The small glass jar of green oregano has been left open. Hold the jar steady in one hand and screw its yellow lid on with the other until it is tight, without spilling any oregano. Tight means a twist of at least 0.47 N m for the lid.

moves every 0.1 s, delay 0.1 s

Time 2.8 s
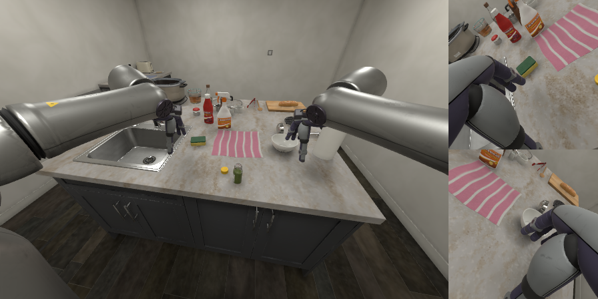C537 R563575358500600500506500600106t516488636i528615637m505616638r482616634 L456575367500600501493501400106t517512636i528385637m505384638r482384634

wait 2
Lr501510502
Lr504541499
Lr506569479
Lr505570459
Lr503543463
Lr501517478
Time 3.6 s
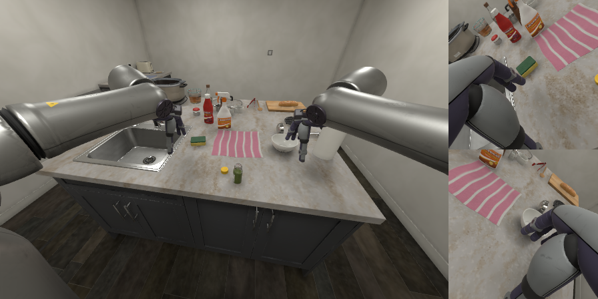C537 R563575358500600500506500600106t516488636i528615637m505616638r482616634 L456575367500600501493501400106t517512636i528385637m506384638r488450618

Lr500505490
Lr500504491
R499502500500500502500t500506501i499494501m500494500r501494500 L503501501t500494501i499506501m500506500
R498506501501500506500t500510501i499490501m500489500r501489500 L508502504500499500500t500489501i499511501m500512500
R496510502501501510500t500510502i500494501m500496500r501494500 L515504507t500488501i499513500m500512500
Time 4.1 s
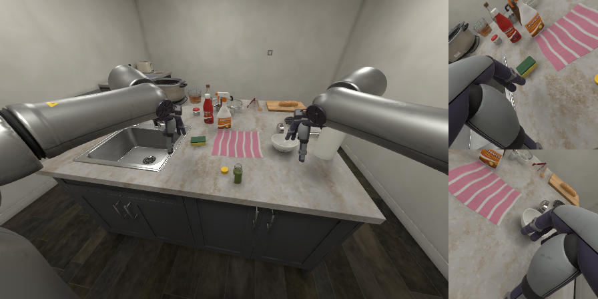C537 R563575358499600500506500600106t516489636i528614638m506615638r482615634 L456576367500600501493501400106t517511636i528386638m505385638r489469590

R495513503502501513500t500502500i500499500m500499500r500499500 L519505508500498500500t500488500i499510500m500512500
R494515503502501515500t500502500i500498500m500497500r500498500 L523506510500497500500t500493500m500505500
R494516503502502517500t500509501i500495501m500495500 L527507512500497500500t500491501m500505500r500500498
R494517504502502517500t500501500i500499500m500498500r500498500 L529508513500497500500t500498500i500501500m500502500r500499500
R494518504502501517500t500503500i500499500m500499500r500499500 L530508513500497500500t500498500i500503500m500504500
